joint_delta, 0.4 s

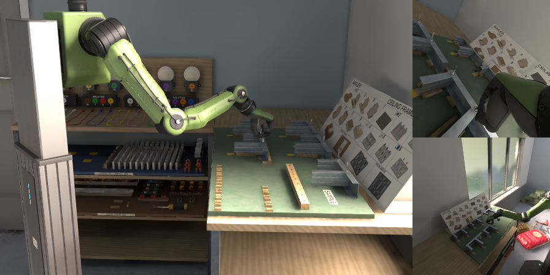R joints 27 14 82 -68 12, 642 -303 84, 8 -10 -99, 96 -26 11, 0, tips 18 38 106, 19 52 107, 7 44 67, -10 41 59. Torso joints 790. Base. Camera -574 -1504 579, 59 76 -28, 79 -61 0

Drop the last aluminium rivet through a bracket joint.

R498499494507500500t500502500i500499499m500500501r500500500 B500500500
